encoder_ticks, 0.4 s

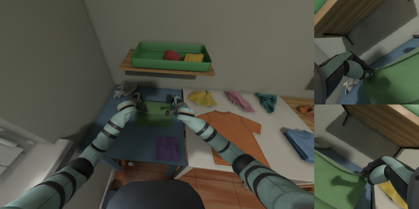R joints 32 27 -33 103 9 -69 88, 587 -123 853, 47 22 -86, 88 -20 43, 0, tips 14 40 101, 20 45 105, 4 45 104. L joints 36 14 -25 92 11 -62 62, 620 72 854, 43 -20 -88, -90 -2 -43, 0, tips 12 -35 105, 19 -40 105, 3 -39 105. Torso joints 232. Base. Head -3 41. Camera 149 -4 1353, 65 -4 -76, -5 -100 1
2412,2357,1675,3226,2153,1264,3047,0,14,40,101,20,45,105,4,45,104,2455,2202,1766,3098,2170,1339,2759,0,12,-35,105,19,-40,105,3,-39,105,232,0,0,2048,2016,2517

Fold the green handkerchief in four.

2460,2353,1674,3119,2151,1341,3030,0,15,52,96,17,33,99,4,40,102,2519,2189,1765,2971,2153,1415,2750,0,15,-55,95,16,-27,99,4,-33,102,232,0,0,2048,2016,2517
